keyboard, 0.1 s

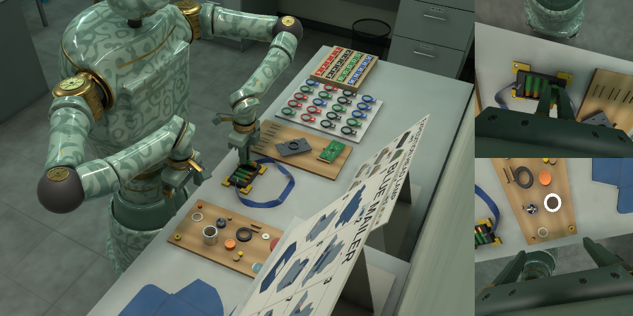R -151 919 850, -1 100 0, -48 0 -87, 110. L 7 998 1078, 0 100 0, 50 0 86, 13. Base. Camera 1049, -1 68 73, 100 2 0

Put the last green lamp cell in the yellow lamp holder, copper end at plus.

L> f6 x7
